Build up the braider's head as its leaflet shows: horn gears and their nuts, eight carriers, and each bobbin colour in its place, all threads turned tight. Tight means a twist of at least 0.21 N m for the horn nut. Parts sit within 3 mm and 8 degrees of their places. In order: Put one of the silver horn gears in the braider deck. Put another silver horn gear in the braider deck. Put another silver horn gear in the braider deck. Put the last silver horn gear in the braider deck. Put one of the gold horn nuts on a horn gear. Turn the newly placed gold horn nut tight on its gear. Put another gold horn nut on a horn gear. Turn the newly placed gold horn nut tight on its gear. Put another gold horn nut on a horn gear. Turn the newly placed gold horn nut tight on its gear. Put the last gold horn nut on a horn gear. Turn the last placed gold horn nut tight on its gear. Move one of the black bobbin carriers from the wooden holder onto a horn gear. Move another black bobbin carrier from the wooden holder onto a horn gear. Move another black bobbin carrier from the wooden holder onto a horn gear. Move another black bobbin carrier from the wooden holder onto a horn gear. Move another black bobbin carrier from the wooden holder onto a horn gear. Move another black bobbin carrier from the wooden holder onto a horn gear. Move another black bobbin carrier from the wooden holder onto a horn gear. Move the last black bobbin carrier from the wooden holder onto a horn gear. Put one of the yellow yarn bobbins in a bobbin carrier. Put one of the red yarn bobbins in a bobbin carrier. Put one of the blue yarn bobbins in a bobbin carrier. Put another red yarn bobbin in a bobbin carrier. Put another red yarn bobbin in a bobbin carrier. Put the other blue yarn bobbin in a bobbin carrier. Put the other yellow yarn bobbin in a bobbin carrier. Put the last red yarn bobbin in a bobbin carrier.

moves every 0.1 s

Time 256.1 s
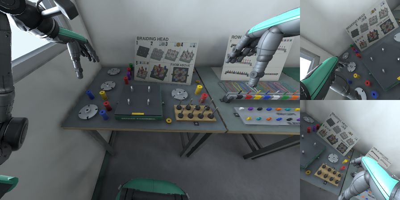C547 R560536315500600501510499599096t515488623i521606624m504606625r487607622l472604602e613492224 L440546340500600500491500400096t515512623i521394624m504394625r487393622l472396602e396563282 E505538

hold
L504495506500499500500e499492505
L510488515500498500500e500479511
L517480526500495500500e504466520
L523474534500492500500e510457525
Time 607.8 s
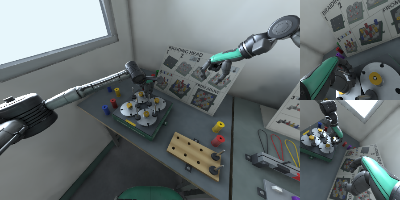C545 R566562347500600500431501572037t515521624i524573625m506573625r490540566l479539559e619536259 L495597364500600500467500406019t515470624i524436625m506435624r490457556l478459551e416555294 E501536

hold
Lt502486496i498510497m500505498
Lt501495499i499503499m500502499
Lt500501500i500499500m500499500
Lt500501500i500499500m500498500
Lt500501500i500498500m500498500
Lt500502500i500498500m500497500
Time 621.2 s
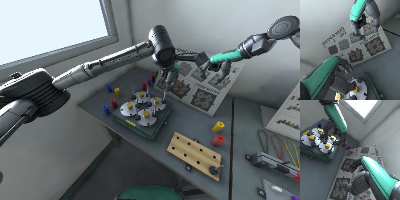C545 R566562348500600500431501572037t515521624i524573625m506573625r490540566l479539559e619536259 L522566342500600501451501413032t515477624i524429626m506429625r490460566l478461559e429541301 E501536

L524497454499517500500
L525508452500519500500
L525513451500520500500e507507501
L525515451499520500500e508507501
L524515452499520500500
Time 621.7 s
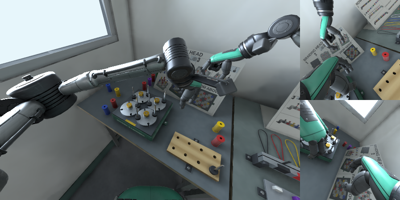C545 R566562347500600500431501572037t515521624i524573625m506573625r490540566l479539559e619536259 L534570317500600500426500433032t515477624i524429626m506429625r490460566l478461559e433543301 E501536

L524515451499521500500
L525515451500521500500
L525515452500520499500
L525515452499518499500
L524515452499517500500e523506499
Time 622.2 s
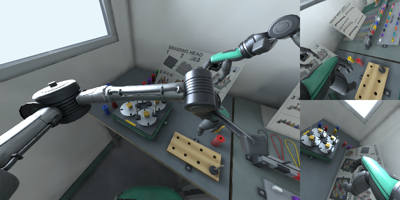C545 R566562347500600500431501572037t515521624i524573625m506573625r490540566l479539559e619536259 L546578296500600500409500459032t515477624i524429626m506429625r490460566l478461559e441549301 E501536

L524515452500516500500
L523515454500514500500
L520517460499511499500
L515518471500508499500e517504497
L509524482e509502498
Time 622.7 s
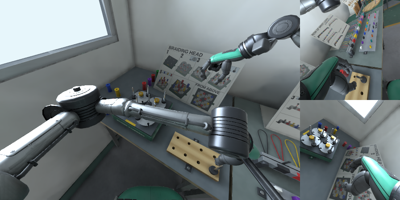C545 R566562347500600500431501572037t515521624i524573625m506573625r490540566l479539559e619536259 L557587274500600501402500482032t515477624i524429626m506429625r490460566l478461559e453552300 E501536

L503533493500501500500e501508498
L500538498e497516496
L499535500e496516496
L500523500
L500511500
